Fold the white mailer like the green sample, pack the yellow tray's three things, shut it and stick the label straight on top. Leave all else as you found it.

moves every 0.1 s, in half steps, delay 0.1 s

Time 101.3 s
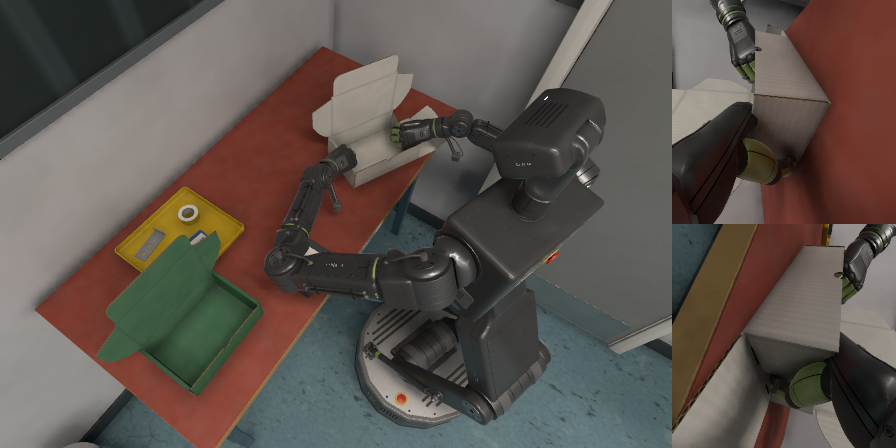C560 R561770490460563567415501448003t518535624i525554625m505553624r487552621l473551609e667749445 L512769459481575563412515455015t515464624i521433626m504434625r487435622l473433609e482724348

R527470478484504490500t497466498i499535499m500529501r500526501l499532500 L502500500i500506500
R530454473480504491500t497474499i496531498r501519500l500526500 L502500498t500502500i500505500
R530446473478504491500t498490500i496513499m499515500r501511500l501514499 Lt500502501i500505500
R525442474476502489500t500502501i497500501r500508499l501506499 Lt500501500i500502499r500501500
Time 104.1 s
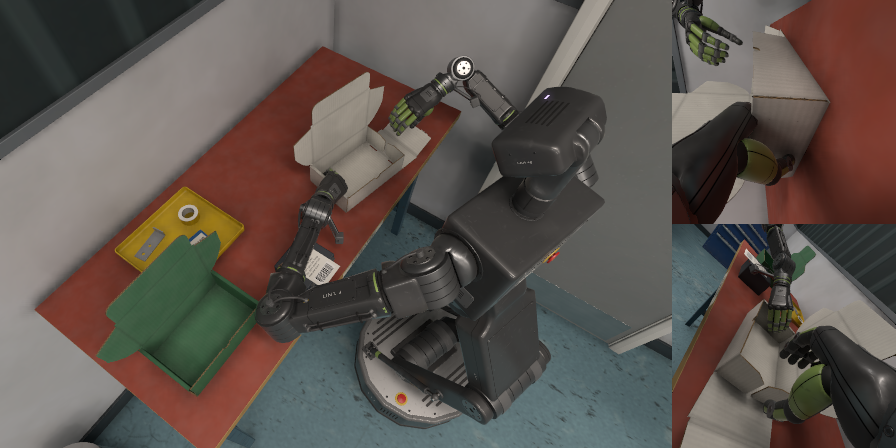C560 R563744477459591488433461437060t515509625i521584626m504584626r487584621l472587609e650738460 L503769434466573559423514438005t514461623i520442625m504440624r487439621l472433609e480723320

R527502547467494511500
R529506548467494513500
R533518550471496510500
R540540551480496505500
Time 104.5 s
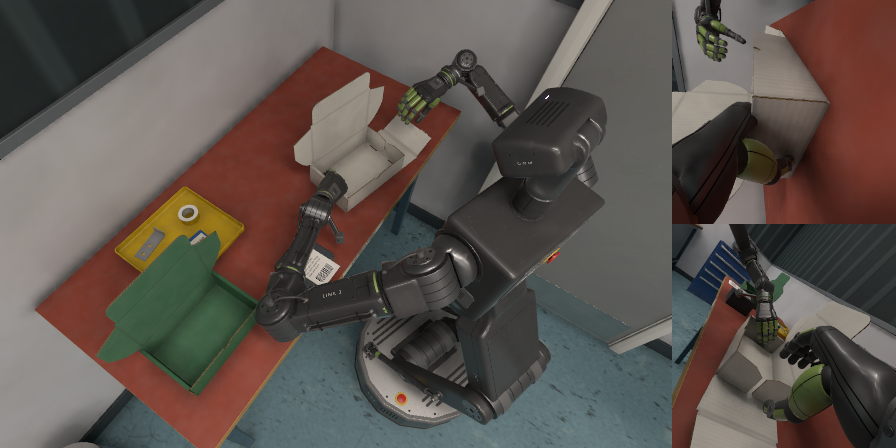C560 R570745486452581465440441446060t515509625i521584626m504584626r487584621l472587609e646737462 L503769434467574558423515437005t513461623i520442625m504440624r487439621l472433609e480723321

R537558543490498503500
R526566529496500501500
R512568514
R501562504
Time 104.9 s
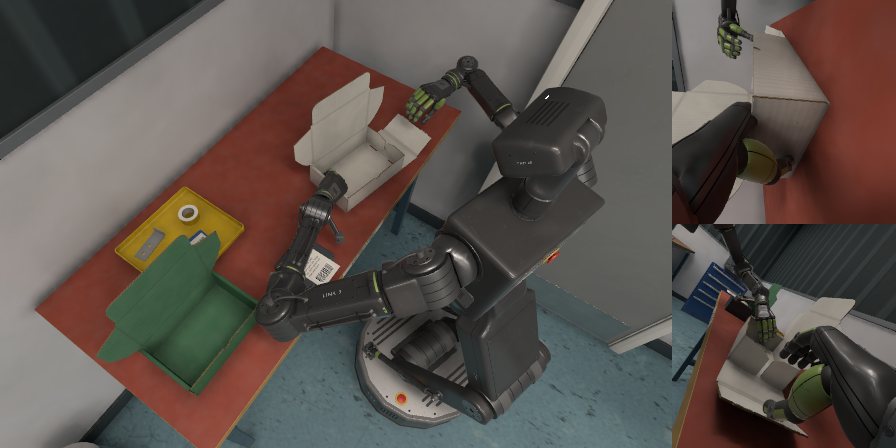C560 R577757494451576458442435450060t515509625i521584626m504584626r487584621l472587609e642736463 L503769434467574558423515437005t513461623i520443625m504440624r487439621l472433609e480723321

R496550499
R496526499
R498506500
hold
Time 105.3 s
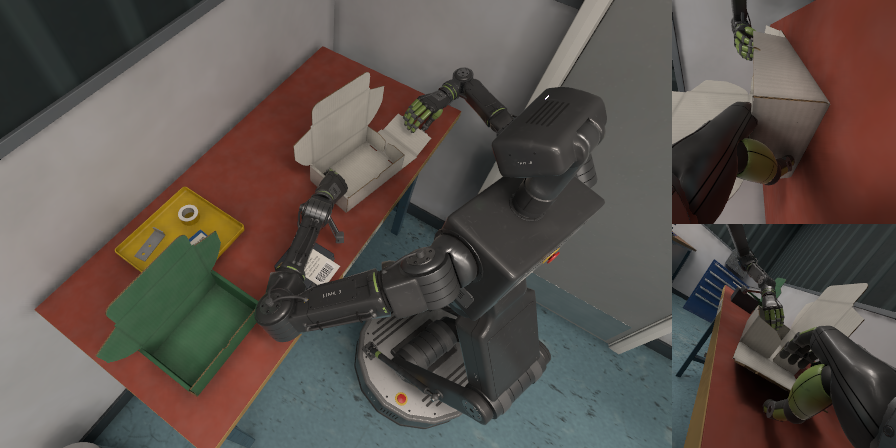C560 R577766494451577458442436450060t515509625i521584626m504584626r487584621l472587609e640737463 L503769434467574558423515437005t513461623i520443625m504440624r487439621l472433609e480723321

hold
hold
hold
R499500504
R499502504
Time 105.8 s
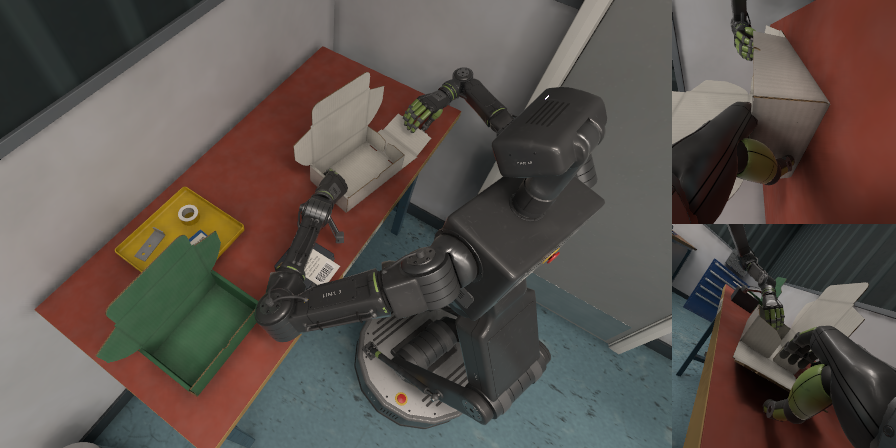C560 R577766494451577459442436450060t515509625i521584626m504584626r487584621l472587609e640737463 L503769434467574558423515437005t513461623i520443625m504440624r487439621l472433609e480723321

hold
R500500500
hold
hold
R485498492500498500500
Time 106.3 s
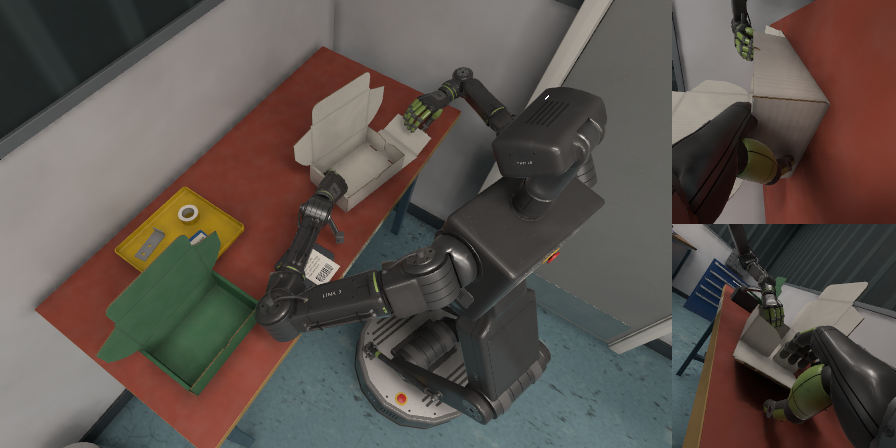C560 R577766494451577459442436450060t515509625i521584626m504584626r487584621l472587609e640736463 L503769434467574558423515437005t513461623i520443625m504440624r487439621l472433609e480723321

R471496482
R469490478
R473482480
R479470483
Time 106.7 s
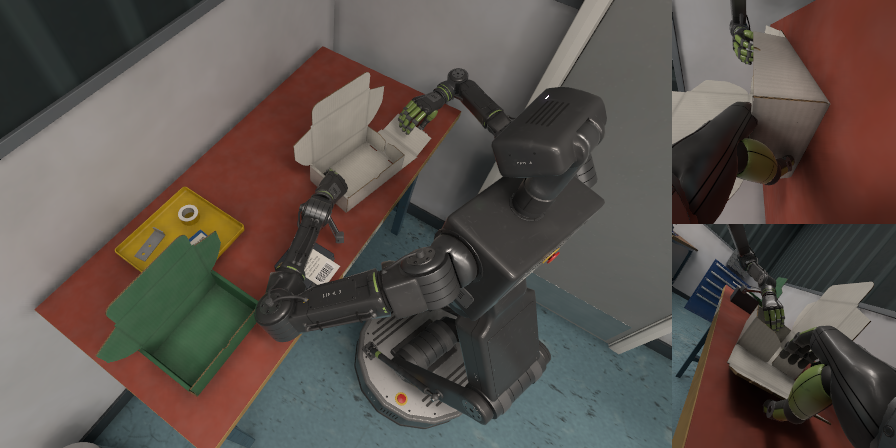C560 R572765491452577458442436449060t515509625i521584626m504584626r487584621l472587609e639738462 L503769434467574558423515437005t513461623i520443625m504440624r487439621l472433609e480723321

R484460486
R482454484e510498503
R477454481
R474456475
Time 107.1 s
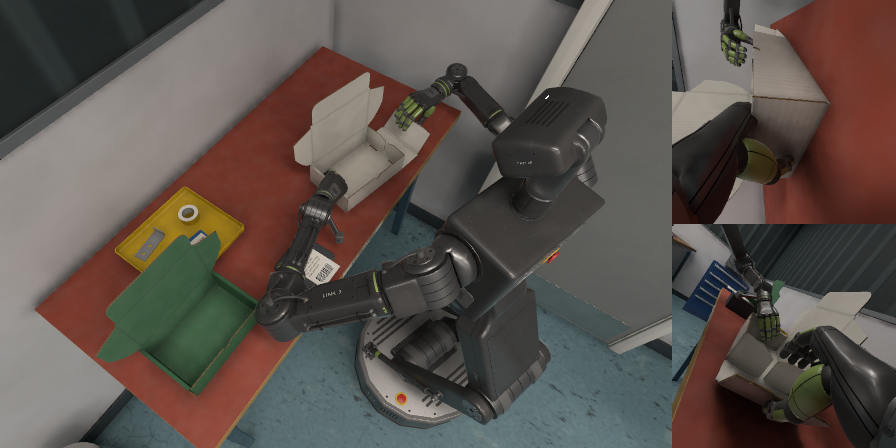C560 R567755487452577458442436449061t515508624i521584626m504584626r487584621l472587609e641739461 L503769434467574558423515437005t513461623i520443625m504440624r487439621l472433609e480723321

R470456472
R465456467
R463458465t500503500
R458466462
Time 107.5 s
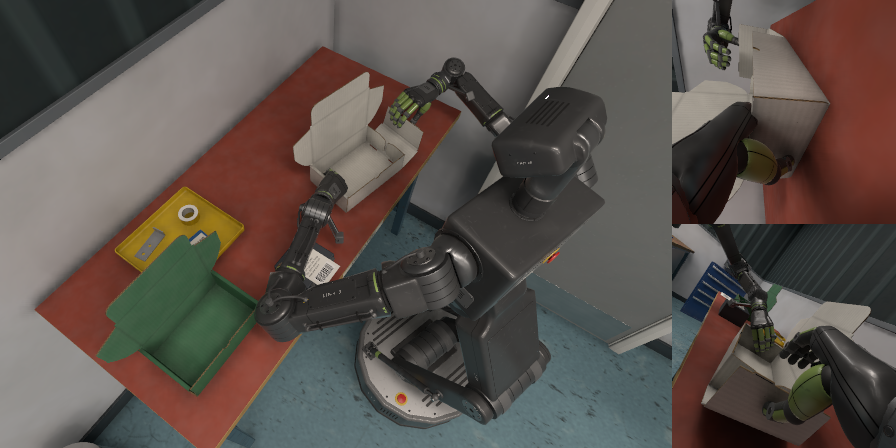C560 R560746480452577458442436449062t515507624i521584626m504584626r487584621l472587609e640740460 L503769434467574558423515438005t513461623i520443625m504440624r487439621l472433609e480723321

R456472460t500504500
R454478458498498500500
R453484456t500504500
R451492457
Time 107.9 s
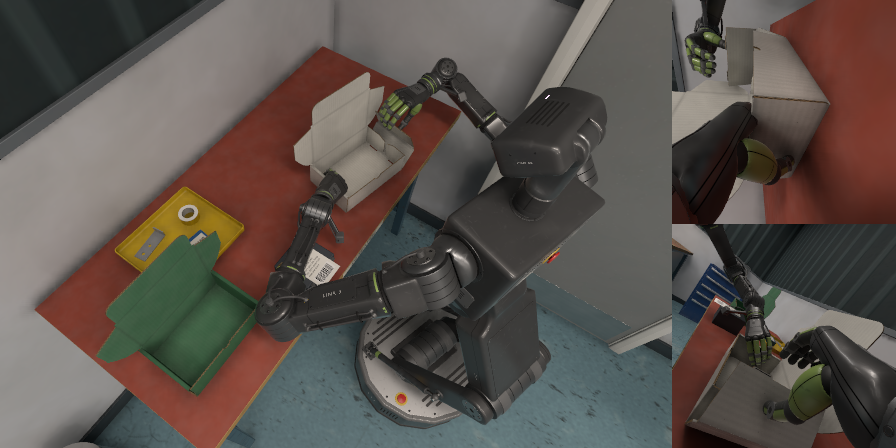C560 R552741472452577458442436449061t515509624i521584626m504584626r487584621l472587609e637741459 L503769434467574558423515437005t513461623i520443625m504440624r487439621l472433609e480723321

R454500458t500503500
R458510462
R463518465
R463524467
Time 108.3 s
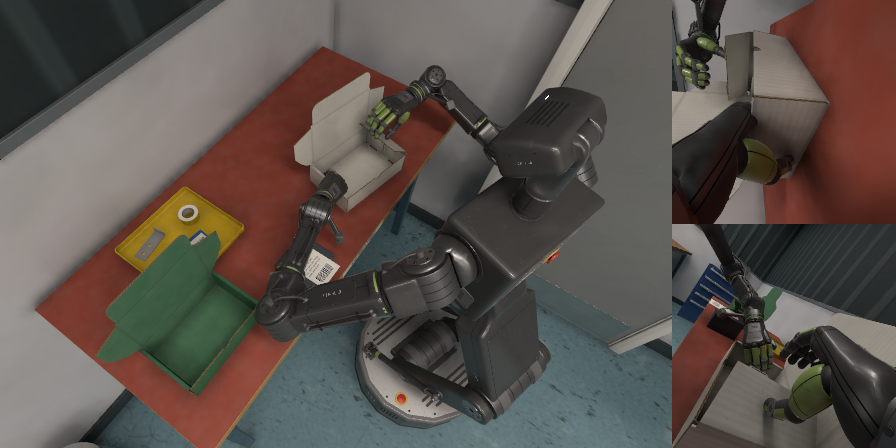C560 R541742462452577457442436449058t515511624i521584626m504584626r487584621l472587609e631745456 L503769434467574558423515437005t513461623i520443625m504440624r487439621l472433609e480723321

R467520470
R486488488t500499500
R507454509e507482519
R524436523t500498500
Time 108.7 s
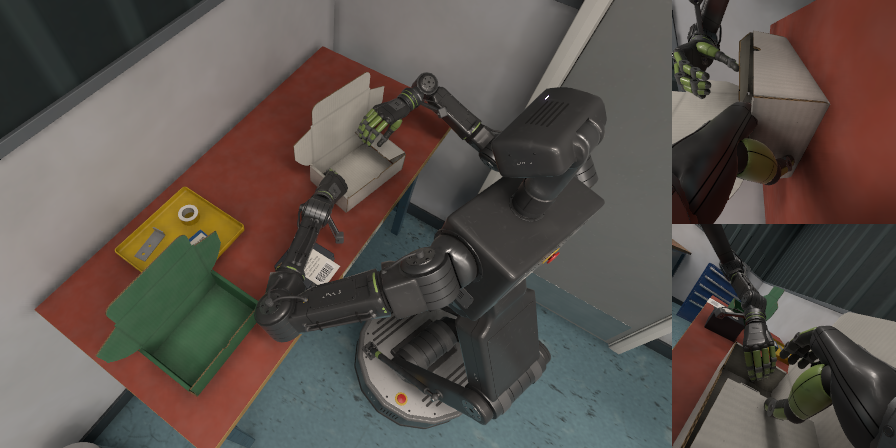C560 R538742459452577457442436449058t515512624i521584626m504584626r487584621l472587609e629746454 L503769434467574558423515437005t513461623i520442625m504440624r487439621l472433609e480723321

R533440532t500498500
R547456546498500502500
R561476560497500505500t500499500
R570488567495500507500
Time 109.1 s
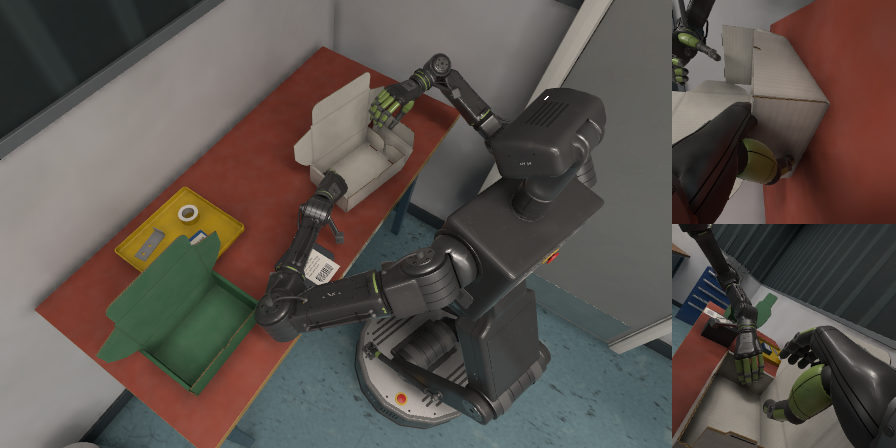C560 R548731469451576457443435450060t515510624i521584626m504584626r487584621l472587609e634739461 L503769434467574558423515437005t513461623i520442625m504440624r487439621l472433609e480723321

R571490569495500505500
R571494569496500503500
R571498569496500503500
R568508567498500502500
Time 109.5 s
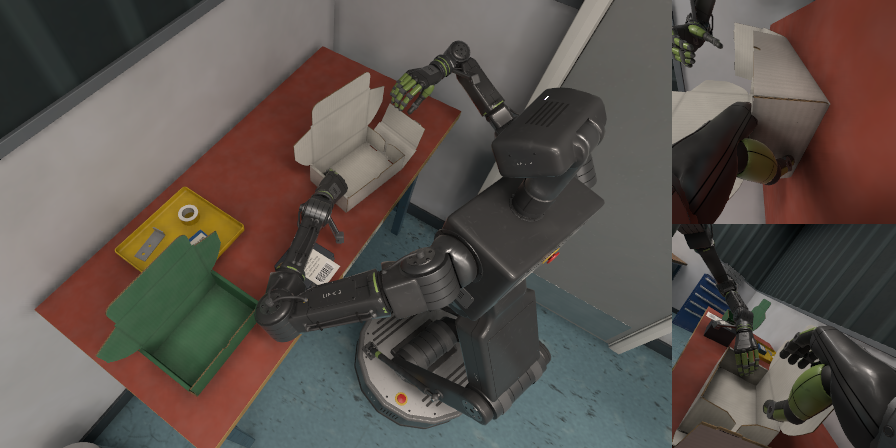C560 R562729481448573455445432452060t515509624i521584626m504584626r487584621l472587609e638736463 L503769434467574558423515437005t513461623i520443625m504440624r487439621l472433609e480723321

R563514560
R540510537
R512504512
hold
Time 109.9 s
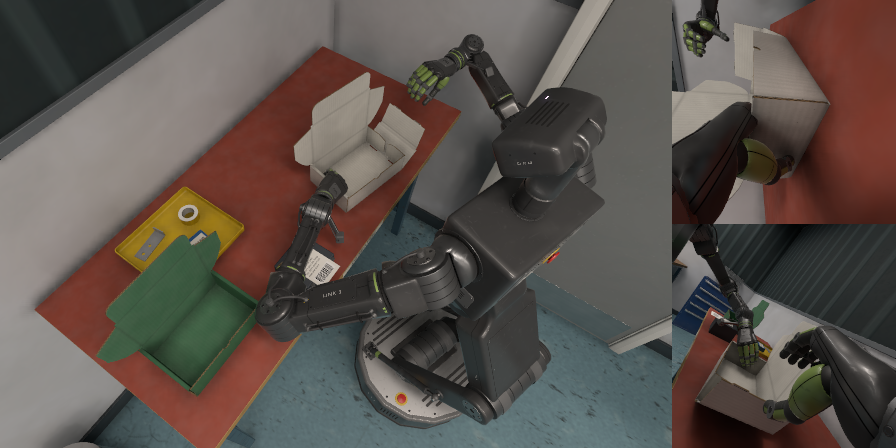C560 R573731492448572454446431452060t515509624i521584626m504584626r487584621l472587609e642732466 L503769434467574558423514437005t513461623i520443625m504440624r487439621l472433609e480723321

hold
hold
hold
R514538514
R528576528
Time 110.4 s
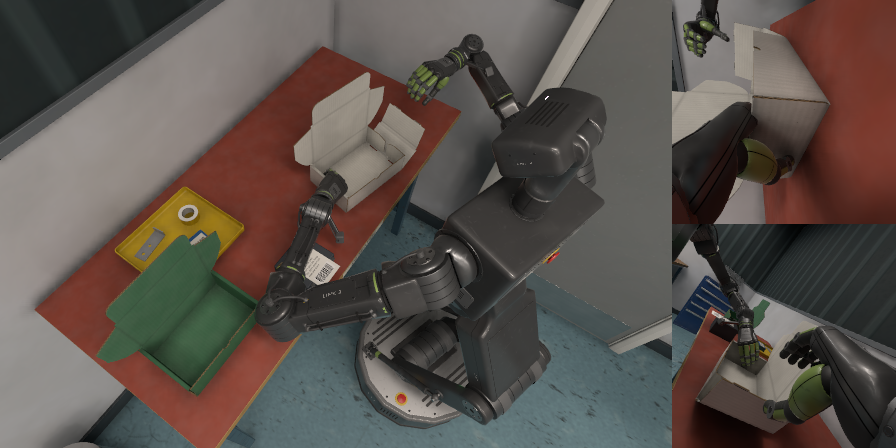C560 R573731492448572455446431452060t515509624i521584626m504584626r487584621l472587609e642732466 L503769434467574558423515437005t513461623i520443625m504440624r487439621l472433609e480723321

R528590524
R514582514
R503574504
R491564495500500500500
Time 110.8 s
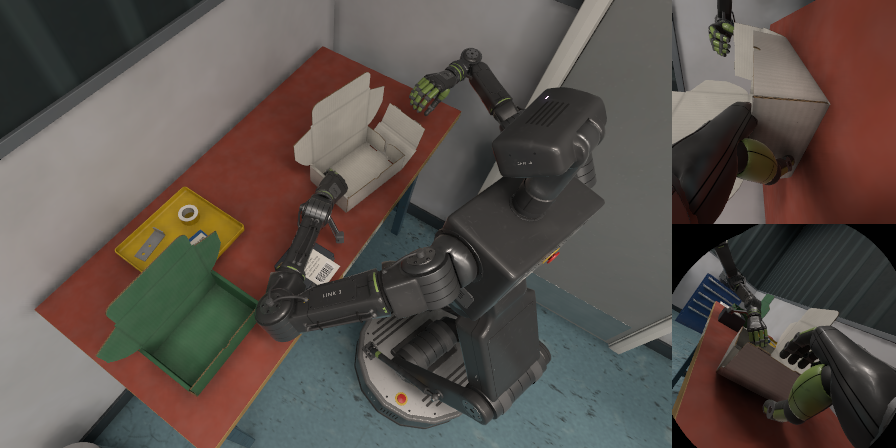C560 R578750496448572454446430453060t515509624i521584626m504584626r487584621l472587609e640733465 L503769434467574558423514437005t513461623i520443625m504440624r487439621l472433609e480723321

R479552483498500502500
R467538470495500505500
R458516462493500507500e499528480
R454498458493500507500
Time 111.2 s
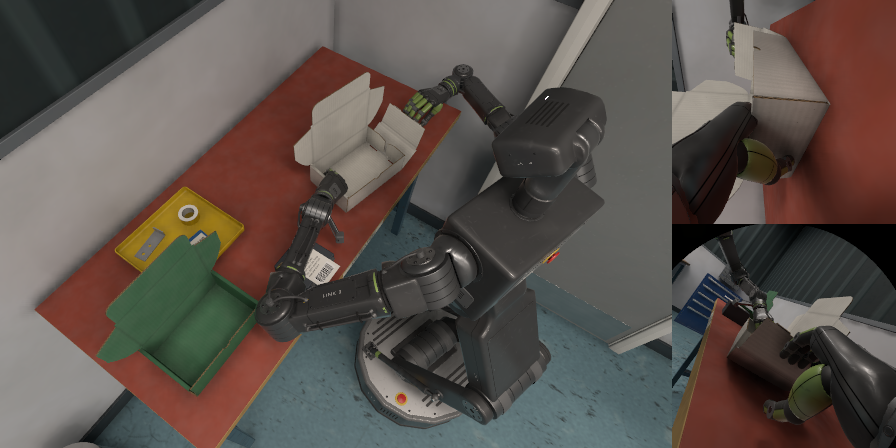C560 R573760492446569452448428454060t515509624i521584626m504584626r487584621l472587609e638738462 L503769434467574558423515437005t513461623i520443625m504440624r487439621l472433609e480723321

R453488454495500507500
R451486455495500507500
R451484457
R453484456500500500500
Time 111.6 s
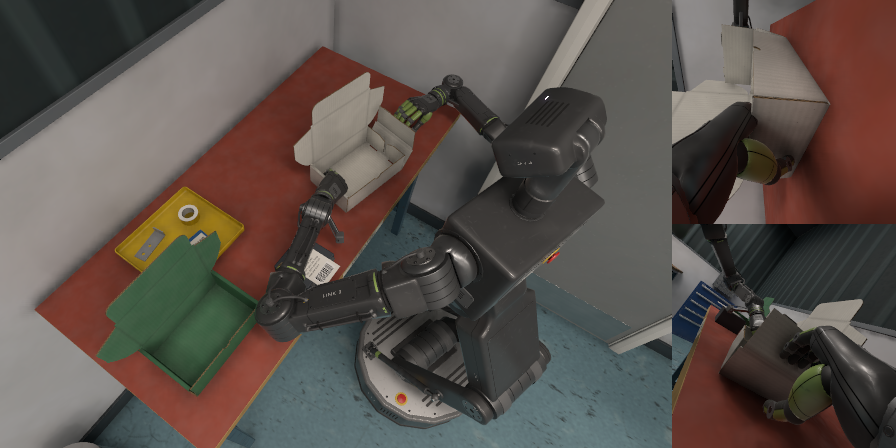C560 R563758482443565450452424457060t515509624i521584626m504584626r487584621l472587609e637744457 L503769434467574558423515437005t513461623i520443625m504440624r487439621l472433609e480723321

R453484456505500493500i500501500
R456488458510500486500
R460492463517500481500
R465500469521500477500m500501500
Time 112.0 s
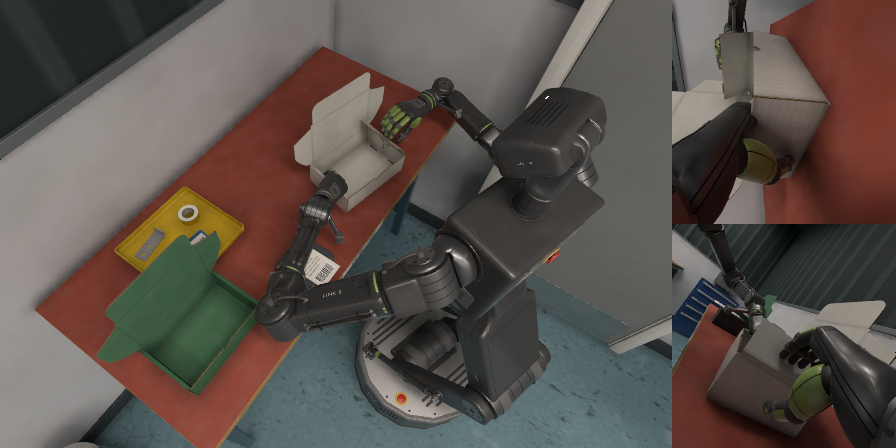C560 R553755473447571453447430453060t515509624i521584626m504583625r487584621l472587609e636746455 L503769434467574558423515437005t513461623i520443625m504440624r487439621l472433609e480723321

R473506478524502472500
R482510484522502473500
R491508491514500484500m500501500
hold
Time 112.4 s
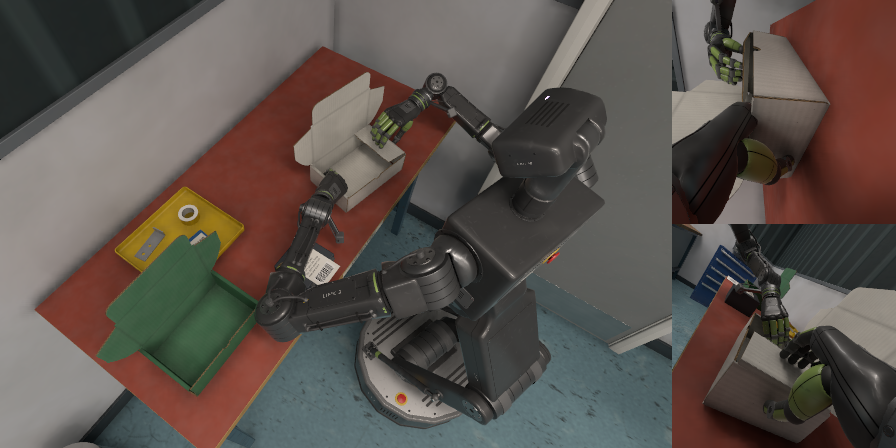C560 R549757469462586466435449443060t515509624i521584626m504584625r487584621l472587609e636744457 L503769434467574558423515437005t513461623i520443625m504440624r487439621l472433609e480723321

hold
hold
R494510501510500488500t500505500i500495500m500495500r500495500l500495500
R490518503521500477500
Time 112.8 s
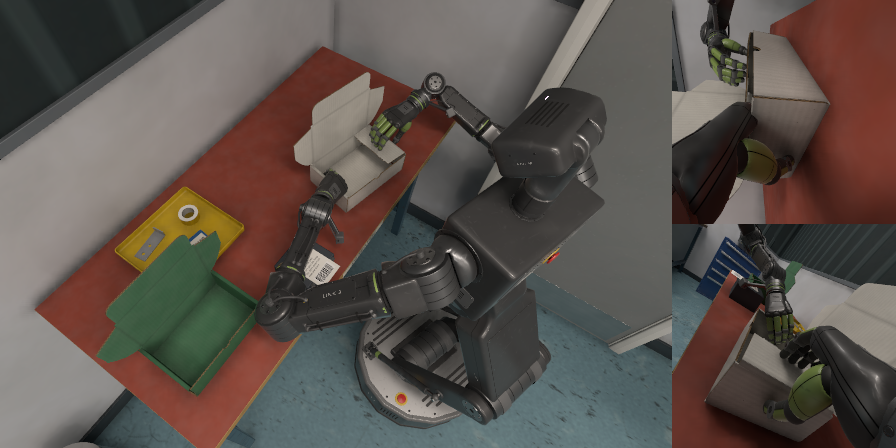C560 R549757469462586467435450443061t515509624i521585626m504585625r487584621l472587609e636744457 L503769434467574558423515437005t513461623i520443625m504440624r487439621l472433609e480723321

R492520503529500474500t500505500i500500499m500501500r500495500l500495500
R496518501529500478500t500504500i500503500m500502500r500495500l500495500
R498518500532502485500t500504500i500503500r500495500l500495500
R498516502534502495500t500504500r500500501l500495500
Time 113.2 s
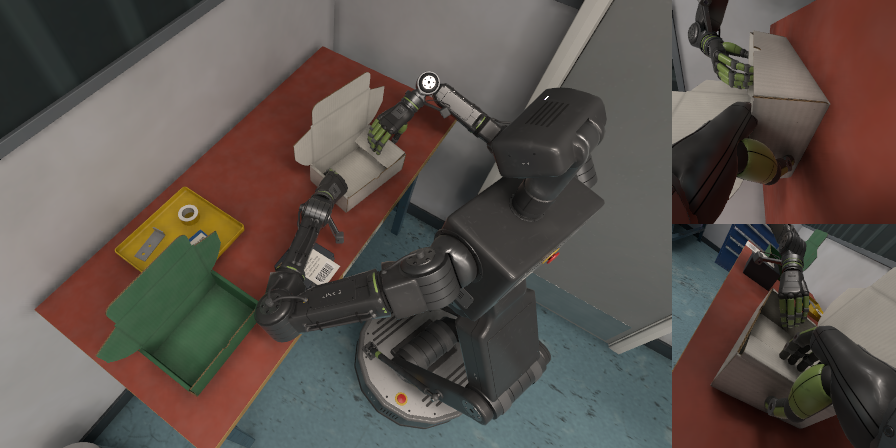C560 R548762469479597487428475435054t515515624i521584625m504584625r487578621l472579609e635741460 L503769434467574558423515437005t513461623i520442625m504440624r487439621l472433609e480723321

R501516504533502503500t500504500r500501500l500495500
R501516506530502512500t500504500l500495500
R501514508529502518500t500504500l501495500
R503510510525502521500t500503500i500499500l501495500
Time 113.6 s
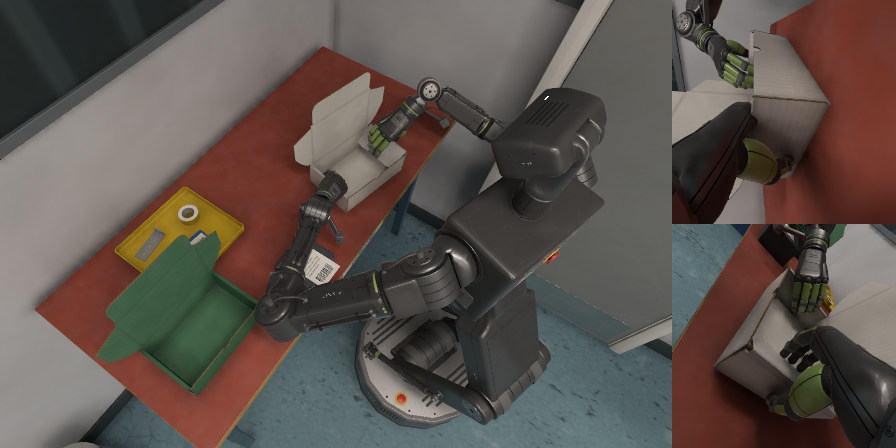C560 R548765471474596510428488432051t515520624i521586625m504584625r487578621l472573609e641743458 L503769434467574558423515437005t513461623i520442625m504440624r487439621l472433609e480723321

R503510510524500523500t500503500i500499500l500495500
R504512512522498523500t500503500i500499500l500495500
R502510512520498523500t500503500l500495500
R502510512518496524500t500503500l500495500
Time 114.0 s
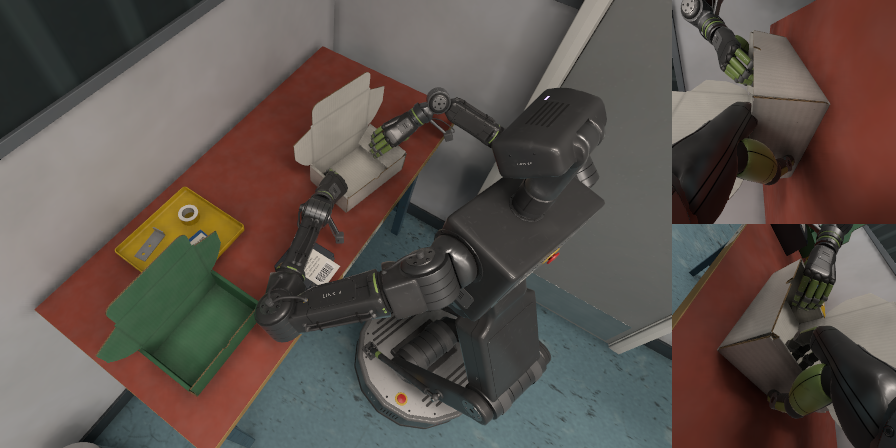C560 R548766473458587526431488429048t515523624i522588625m504584625r487578621l472567609e649747453 L503769434467574558423515437005t513461623i520442625m504440624r487439621l472433609e480723321

R499508510516496524500t500503500i499498500l500495500
R499508510511494523500t500503500l500495500
R497506508505492520500t499503500i500498500l500495500
R497504508498490516500t499503500l501500500
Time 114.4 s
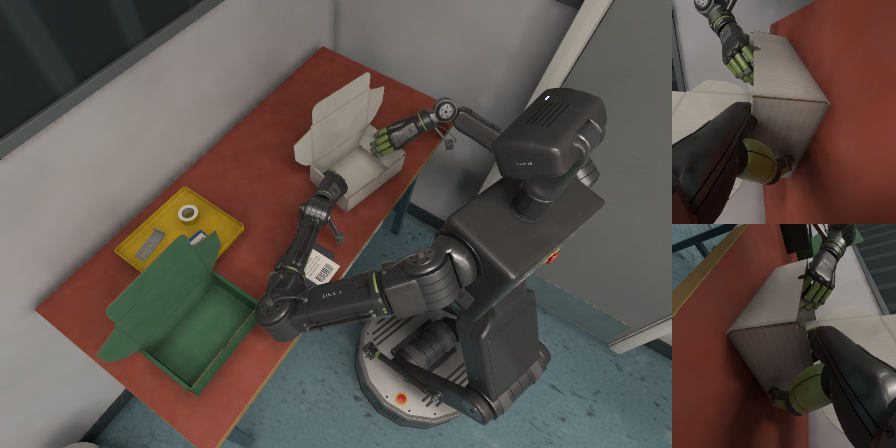C560 R547767475445577532435484425046t516526624i521589625m504584625r487578621l472562609e652750450 L503769434467574558423515437005t513461623i520442625m504440624r487439621l472433609e480723321

R499502508496488515500t500503500
R499502508496488513500t500503500
R499500506497494508500t500503500
Rt500503500
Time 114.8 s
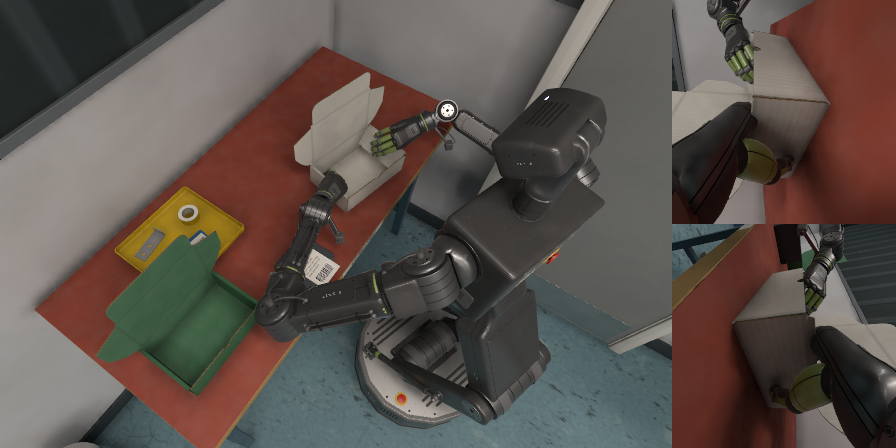C560 R547767475434570526444476421042t515530624i521589625m504584625r487578621l473563610e652751448 L503769434467574558423515437005t513461623i520442625m504440624r487439621l472433609e480723321

hold
Rt500503500
Rt500501500
Rt501509497i499492501m500497500r500502500l499520500
R500504502t502520492i499486500m500494499
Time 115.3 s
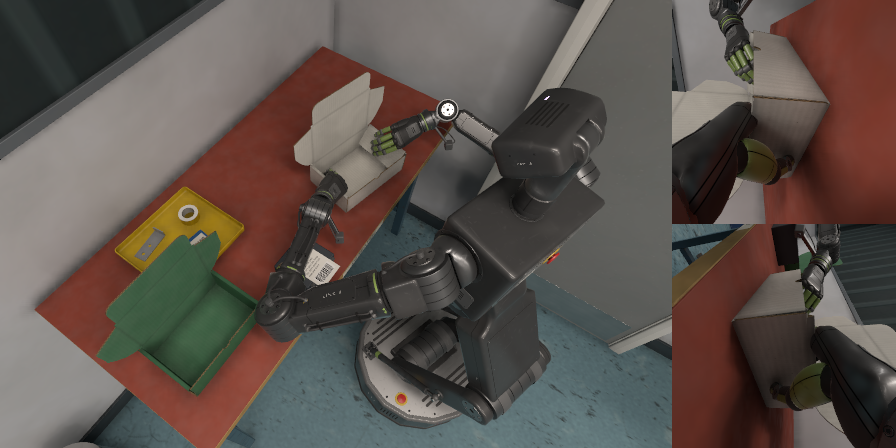C560 R547767476433569525444475421039t515533624i521589625m504584625r487579621l473566610e652751448 L503769434467574558423515437005t513461623i520442625m504440624r487439621l472433609e480723321

R500512502500500498500t502523490i499484499m500493499r500501500
R498518500501502496500t502518493i500488500r500499500l500504499
R497524496505506493500i500491499m500497500r500497500l500501500
R495530497507508491500t503514495i500493500
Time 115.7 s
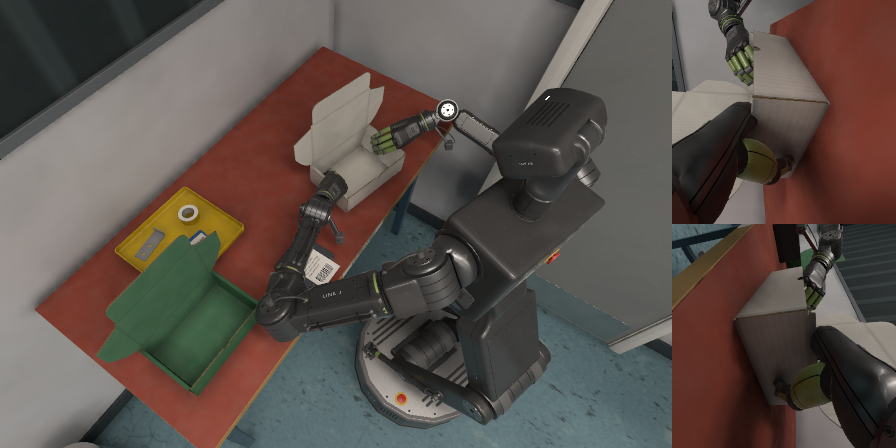C560 R547768476436571528441477422024t514540622i521580625m504577624r487579621l472582609e653751448 L503769434467574558423515437005t513461623i520442625m504440624r487439621l472433609e480723321

R495536495509508491500
R493540495511508490500t503512496r500498500e509504493
R491544493511508492500m500498500r500498500l500501500
R491546493510506497500i500494499r500498500
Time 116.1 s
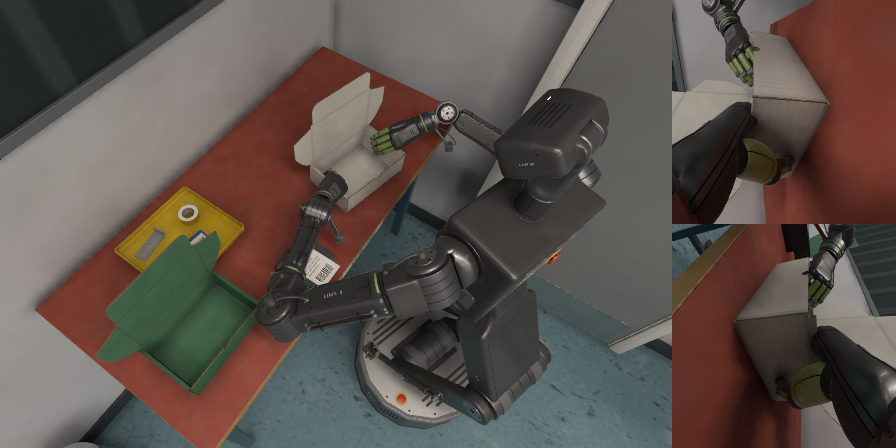C560 R548768477442574534435483426021t513542622i521578625m504577624r487577621l472582610e653750449 L503769434467574558423514437005t513461623i520442625m504440624r487439621l472433609e480723321

R491546493508502499500r500498500
Rt504510497l500501500
hold
R491544495508498501500i500499500
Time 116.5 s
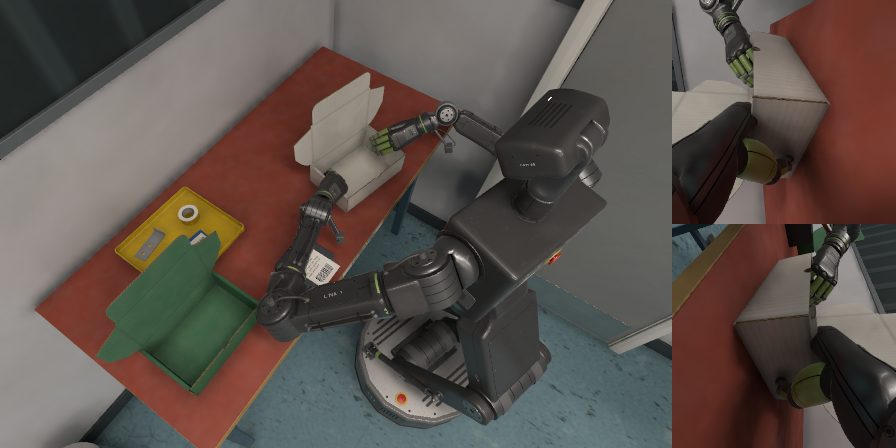C560 R547769476444575536433485427019t512541622i521574625m504575624r488574621l472584610e653750449 L503769434467574558423515437005t513461623i520442625m504440624r487439621l472433609e480723321

Rr500501500l500501500
L495536497
hold
R493538495
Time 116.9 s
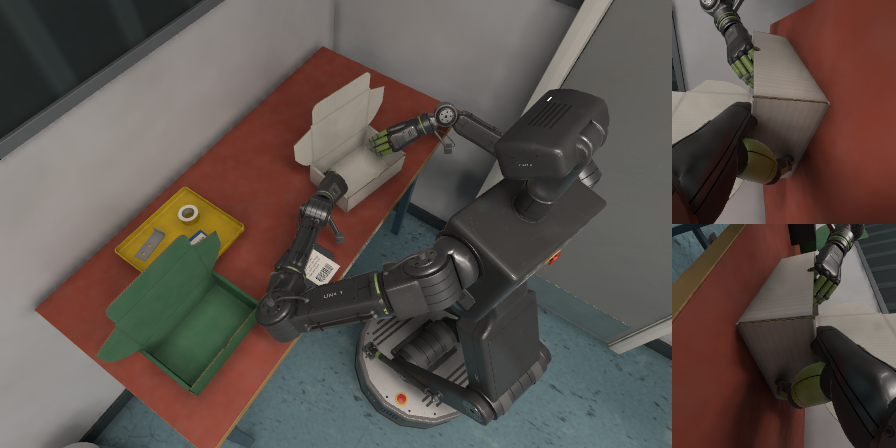C560 R547770476445575537433486427019t512541622i521574625m504575624r488575621l472585610e653750449 L503769434467574558423515437005t513461623i520442625m504440624r487439621l472433609e480723321

Rr500499500l500501500
Rt504513495i500499500m500499500
Rt506523489i500492499m500496499r500498500l501500500
Rt507529485i500489498m500494499r500499500
R495530497r500501500l500499500
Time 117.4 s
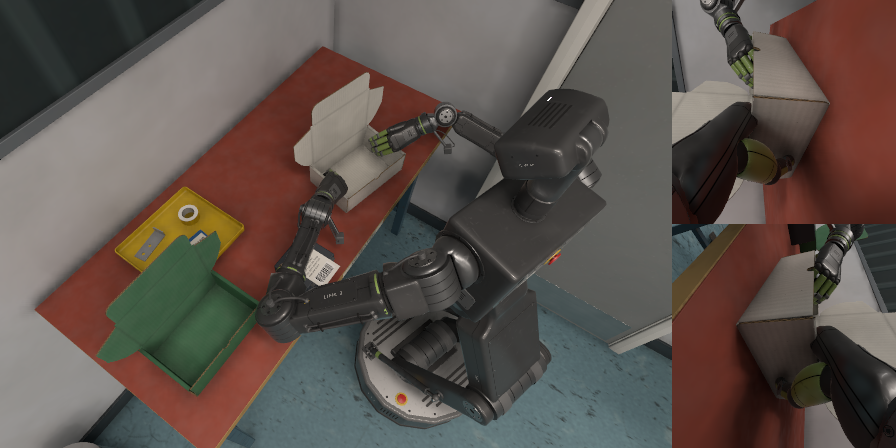C560 R547770476445575537433486427016t512542622i521572625m504573624r488574621l473586610e653750449 L503769433467574558423515437005t513461623i520442625m504440624r487439621l472433609e480723321

R495522495505494505500t507531484i500487497m500495499r500495499
R495514497m500495499
R495506497505494505500
R495498497503492506500r500501500
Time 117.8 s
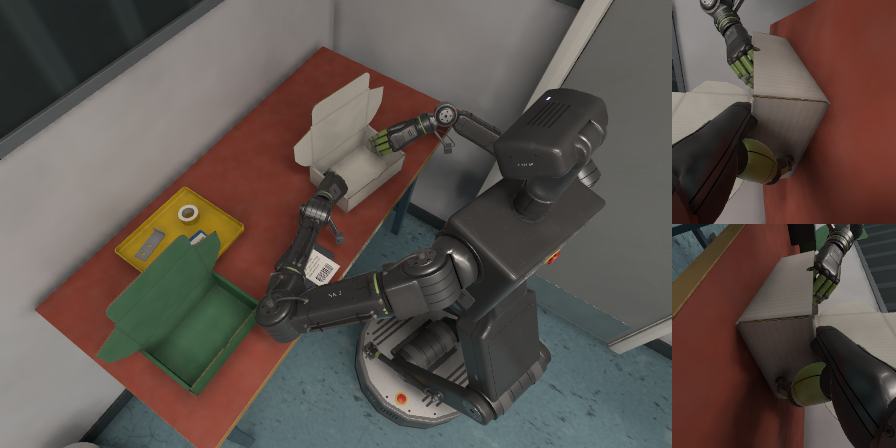C560 R547769476445575537433486427013t513543622i521571625m504571624r488570621l472585610e653750449 L503769433467574558423515437005t513461623i520443625m504440624r487439621l472433609e480723321

R495490497501492508500i499489497r500503501
R495490495t505531483i499491498
R495492493t504532482i499491497m500496499r500496500
Rm500496499
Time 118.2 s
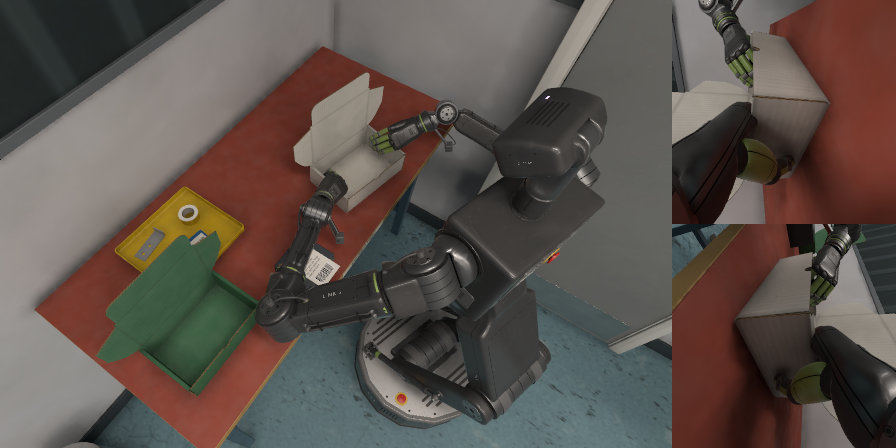C560 R548768477443574536434486426007t516545622i521566624m504568623r488572622l472585610e654749450 L503769433467575558423514437005t513462623i520443625m504440624r487439621l472433609e480723320

Rt503531483i500491498m500496499
Ri500493498r500497499
Rt502531482r500499500
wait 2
R493498491t501531481
R493502491r501500500
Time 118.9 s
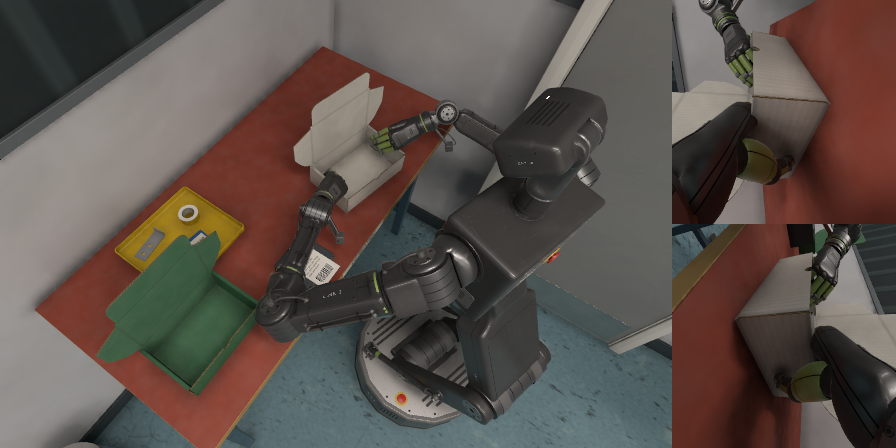C560 R548768477443574537434486426005t516546623i521565623m504566623r487568621l472585610e654749449 L503769433467575558423514437005t513462623i520443625m504440624r487439621l472433609e480723320

R493508491
R493512491
R493520491t501531482r500499500 Lt504486495m500501499
R493526491t501531482
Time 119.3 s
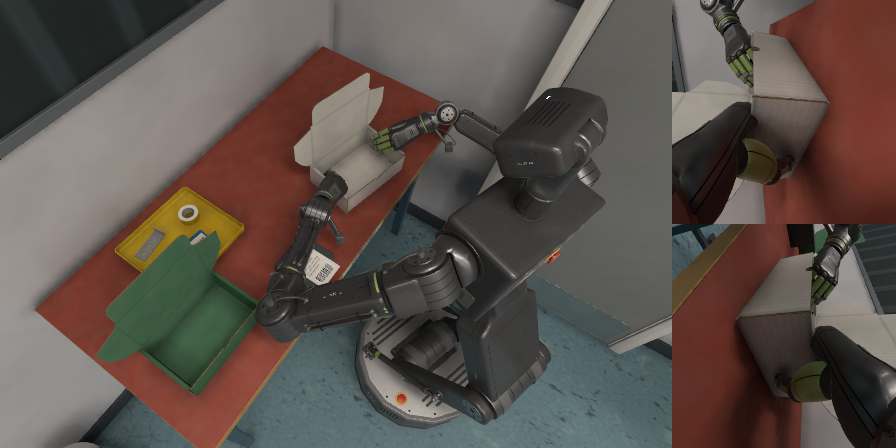C560 R548769477443574536434485426005t515546622i520565623m504566623r488568621l472585610e654750449 L503769433467574558423514437005t513462623i520443625m504440624r487439621l472433609e480723320

R491526491t505530482i500492498
hold
hold
hold
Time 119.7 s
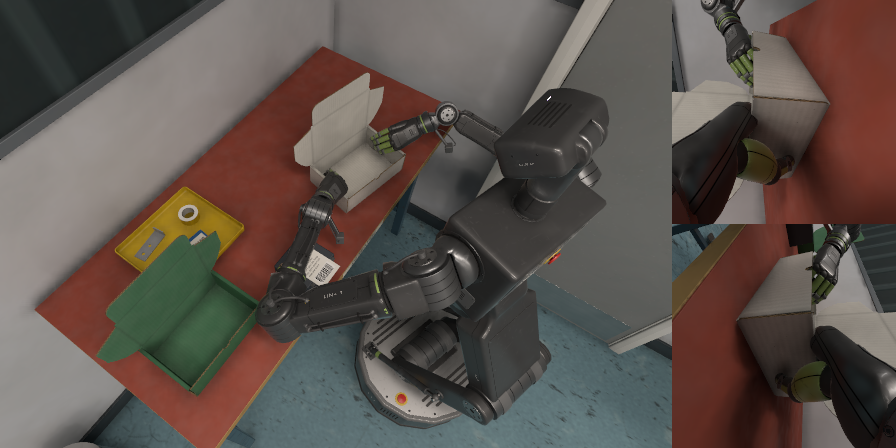C560 R548769477443574536434485427005t514546622i520565623m504567623r488568622l472585610e654750449 L503769433467574558423514437005t513462623i520443625m504440624r487439621l472433609e480723321

R493524491
R493516491
R493508491
R493506491
hold
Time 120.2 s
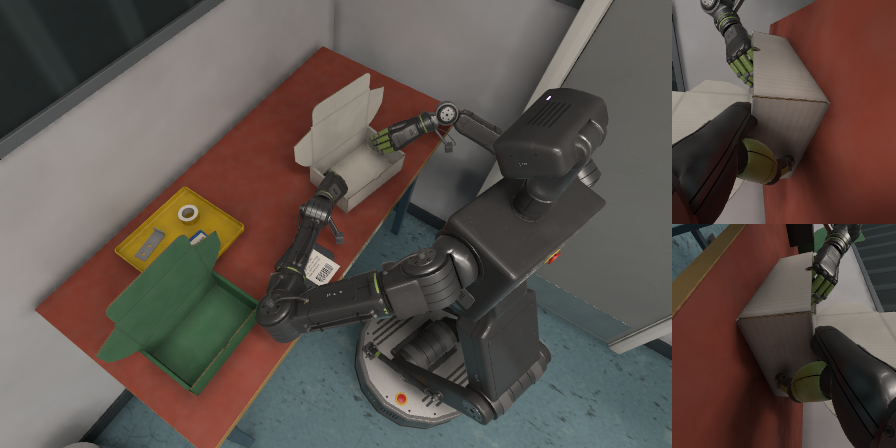C560 R548769477443574536434485426005t514546622i520565623m504567623r488568622l472585610e654750449 L503769433467575558423514437005t513462623i520443625m504440624r487439621l472433609e480723320

hold
hold
R493514491
R493520491
R493526491
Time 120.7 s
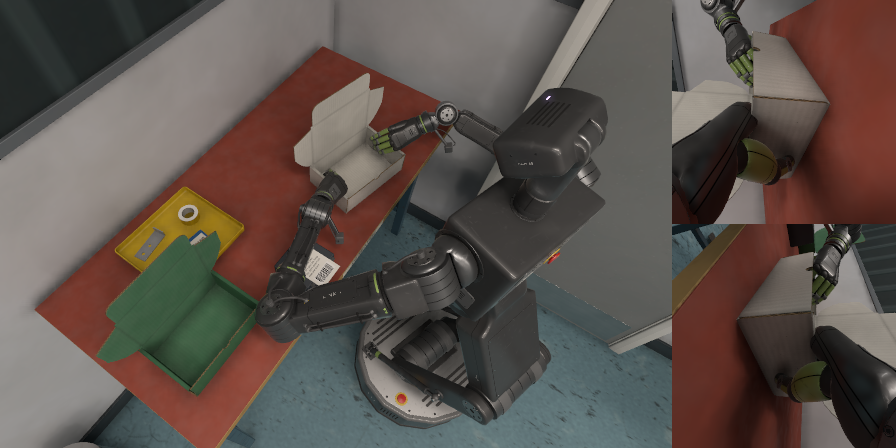C560 R548769477443574536434485426005t515546622i521565623m504567623r488568622l472585610e654750449 L503769433467574558423514437005t513462623i520443625m504440624r487439621l472433609e480723320

R493532491502496502500
R492538489504498499500
R492542489506498499500
R493542491
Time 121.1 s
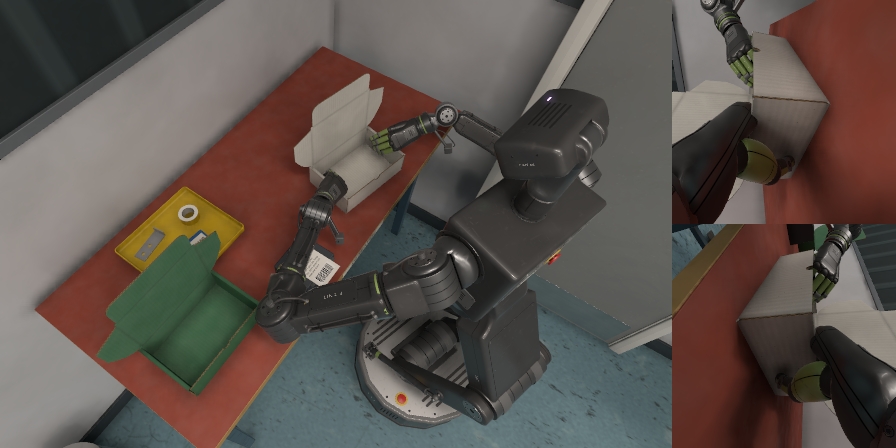C560 R547769477444574537433486428004t514547622i521565624m504567623r488569622l472585610e654750449 L503769433467574558424514437005t513462623i520443625m504440624r487439621l472433609e480723320

hold
hold
hold
Rt503516493i500495499m500498500r500499500 Lt502493498i500504499
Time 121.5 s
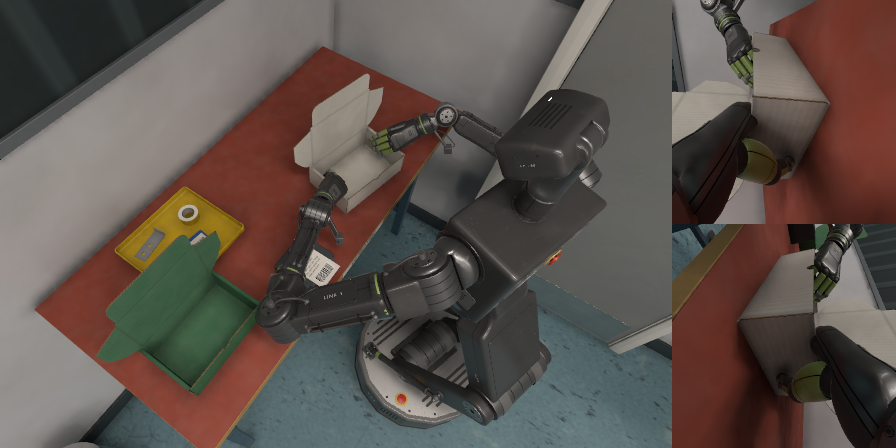C560 R547769477444574537432486428004t513547622i520565624m504567623r488569622l472585610e653750449 L503769433467574558424514437005t513462623i520443625m504440624r487440621l472433609e480723320

Rt501500500i500499500m500499500r500499500 Lt500499500i500499500r500499500
Rt500498500i500502500m500502500r500502500l500501500 Lt500502500i500498500m500498500r500498500l500498500
Rt501498500i500503500m500503500r500503500 Lt500503500i500495500m500495500r500495500l500495500
Rt501500499r500502500l500497500 Lt500503499i500495500m500496500r500497500l500496500
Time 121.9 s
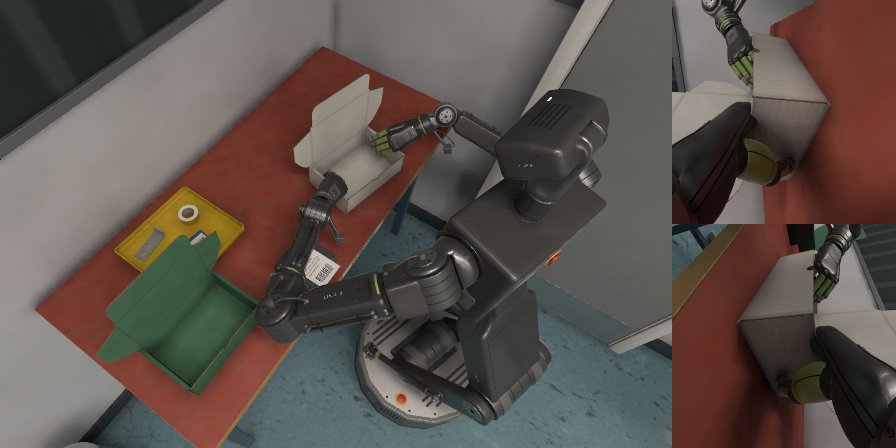C560 R547770476444575536433485427009t512543623i521566624m504568624r488570622l472586610e653750449 L503769433468575558423515438010t512465624i520442625m504440624r487438621l473432609e480723321

Rm500498500r500498500l500495500 Lm500499500r500498500l500501500
Rt501502499m500494500r500495500l500493500
Rm500492499l499494500 Lt501501500
R495540497t501503499l500492500 L494536503t501502500i500498500
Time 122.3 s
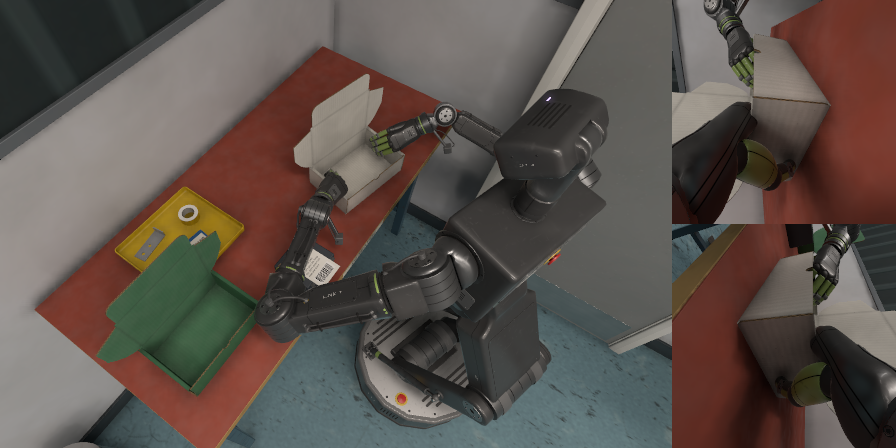C560 R547770476444575535434484427010t512542622i521569624m504566624r488568622l472580610e653750449 L503769433468575558423516438015t512468623i520438625m504437624r487436621l473432609e480722321

R495544497l500490500 L494540503t502503501m500498501r500499500
R498546498510500501500t502504499l501490499 L494542503i500498500r500499501
Rm500497500 L494546503t502502501m500498501
R496546499t502505499m500496500 L492548503
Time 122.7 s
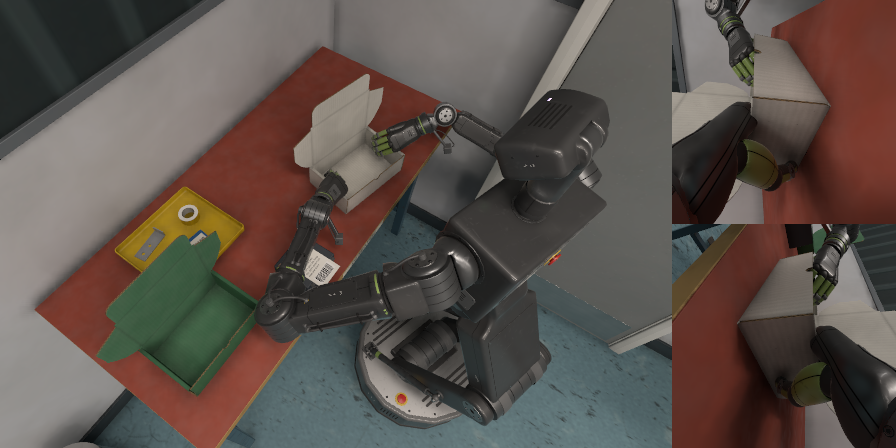C560 R547770476444575535434484427009t512542623i521569624m504564624r488567622l473568609e653750449 L503769433469575559423516438020t514471624i520435625m504436624r487435622l473432609e480722321

Rm500496499l500498500 Lm500499501
Rt502506498m501496498l500497500
Rm501495498 L492548501
Rt503506498
Rm500495498
Rt503507498l501497500
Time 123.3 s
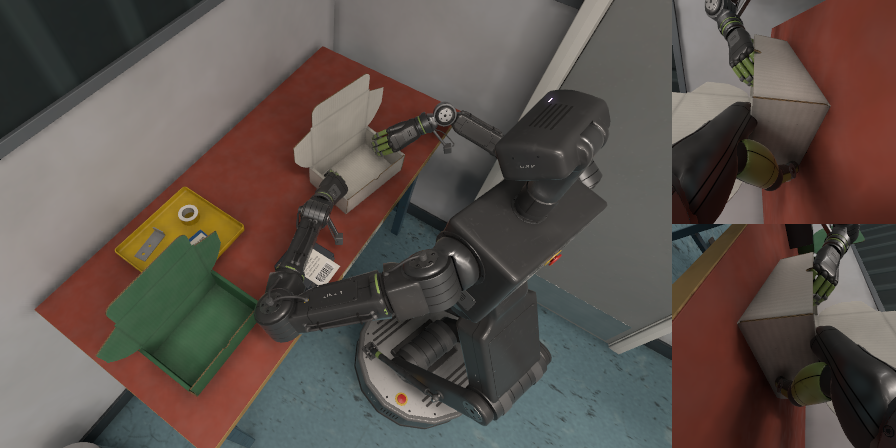C560 R547770476444575534434484426009t512542623i521569624m504564624r488566622l472568609e652750449 L503769433469575558423516438021t515471624i520435625m504435625r487435622l473432609e479722321

R497534494t503486500i500512501m500506499r500510500l500506500 L494536501t500511500i501488500m500489500r500489500l500489500
R498514488t504478500i500518501m500509500l500508500 L497516496
R501494482508500501500t505473500i500517501m500512501l500510500 L501494492501496510500
R507472477506500499500t500484501i500505501l500507500 L508472487501496508500t500504500
R516450473504502497500t499494501i500495500 L517454479498496502500r500499500
